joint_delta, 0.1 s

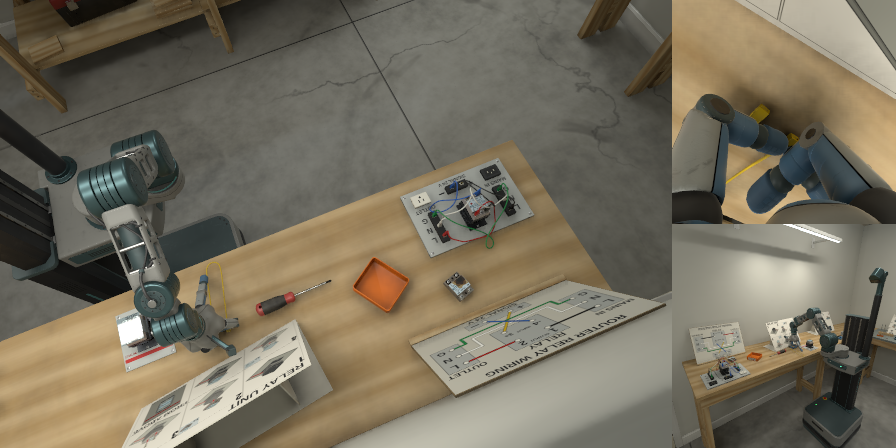R joints 8 83 37 93 -1 57 98, 219 -421 857, 2 12 -99, -99 14 0, 1, tips 0 -9 132, -24 0 99, 0 12 132, -131 0 131. Torso joints 575. Base. Camera 519 -734 1996, 7 38 -92, 93 -36 -7

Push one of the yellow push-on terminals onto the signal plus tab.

R501499490499499511500499t500502500i500500500m500497497r500500500 B500500500
